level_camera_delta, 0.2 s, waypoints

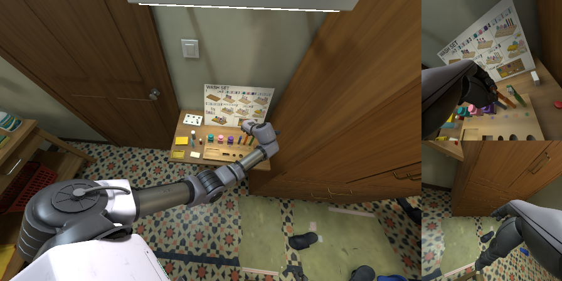R 310 772 -224, 0 100 0, 71 0 70, 96, tips 15 -12 123, 26 105 124, 5 106 125, -16 106 122, -40 102 103. L 221 672 440, 3 100 8, 19 7 -98, 2, tips 15 -39 124, 22 -61 126, 5 -52 125, -12 -43 56, -28 -41 51. Base. Head 45 60. Camera 856, 0 87 50, 100 0 0

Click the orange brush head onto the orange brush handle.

R500500500t500500500i500500500r500500500 L500506500500500500498t504483493i498518493m500501499r500500500l500500500 B500500500
